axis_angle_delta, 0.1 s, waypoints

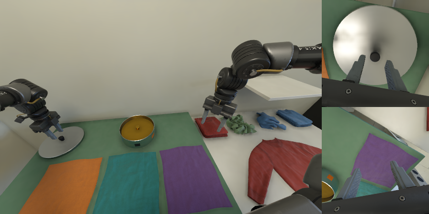R 404 -322 1043, -10 14 -98, -82 -57 0, 61. L 657 450 912, 0 1 -100, 98 -19 0, 42. Base. Head -14 37. Camera 134 -21 1398, 77 -20 -61, -25 -97 0

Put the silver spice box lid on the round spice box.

right position: 0.0 0.0 0.0; rotation: 0.47 -0.88 -0.12 0.2
left position: 0.0 -0.1 -2.0; rotation: -0.60 0.71 0.37 0.3
base: 0.0 0.0 0.0
head: 0.5 -0.2
